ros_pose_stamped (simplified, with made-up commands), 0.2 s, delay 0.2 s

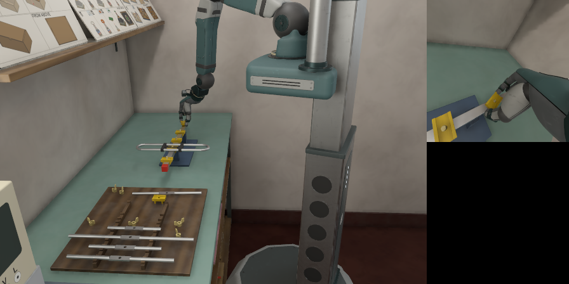R 565 -130 95, 12 20 -97, 82 -57 -2, 27, tips 15 17 125, 15 74 126, 7 45 63. Base. Camera -258 1147 623, 43 -82 -39, -89 -46 -3
pose: {position: {x: 0.5647, y: -0.1301, z: 0.0946}, orientation: {x: -0.880, y: -0.461, z: -0.097, w: 0.061}}
gripper: {position: 0.0268}
thumb: {thumb_x: 0.0149, thumb_y: 0.0174, thumb_z: 0.1246}
index: {index_x: 0.0145, index_y: 0.0738, index_z: 0.1259}
middle: {middle_x: 0.0068, middle_y: 0.0446, middle_z: 0.0629}
base: {forward: 0.0000, left: 0.0000, turn_left: 0.000}

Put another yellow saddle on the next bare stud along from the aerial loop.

pose: {position: {x: 0.5648, y: -0.1301, z: 0.0950}, orientation: {x: -0.880, y: -0.461, z: -0.098, w: 0.062}}
gripper: {position: 0.0358}
thumb: {thumb_x: 0.0149, thumb_y: 0.0118, thumb_z: 0.1246}
index: {index_x: 0.0145, index_y: 0.0816, index_z: 0.1260}
middle: {middle_x: 0.0063, middle_y: 0.0432, middle_z: 0.0726}
